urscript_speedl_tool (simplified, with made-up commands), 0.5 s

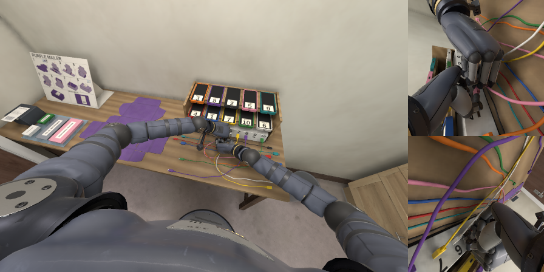R 101 621 421, -8 20 98, -83 53 -18, 0, tips 21 44 80, 18 47 124, 6 43 74, -10 41 66, -22 38 59. L 104 628 452, 15 84 52, -98 4 21, 5, tips 16 -31 106, 19 -58 108, 6 -44 65, -10 -42 57, -22 -41 52. Base. Head 14 55. Camera 667, 0 82 57, 100 0 0

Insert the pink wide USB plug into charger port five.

right: speedl(in_tool([-0.001, -0.014, 0.019, 0.00, 0.00, 0.00]), a=5)
right: rq_move(255)
right: set_thumb([0.000, 0.000, 0.000])
right: set_index([-0.001, 0.003, 0.001])
right: set_middle([0.000, 0.000, 0.000])
right: set_ring([0.000, 0.000, 0.000])
right: set_little([0.000, 0.000, 0.000])
left: speedl(in_tool([-0.004, 0.001, 0.001, 0.00, 0.00, 0.00]), a=5)
left: rq_move(249)
left: set_thumb([0.000, 0.000, 0.000])
left: set_index([0.000, 0.000, 0.000])
left: set_middle([0.000, 0.000, 0.000])
left: set_ring([0.000, 0.000, 0.000])
left: set_little([0.000, 0.000, 0.000])
set_base([0.000, 0.000, 0.000])
set_head([0.00, 0.00])
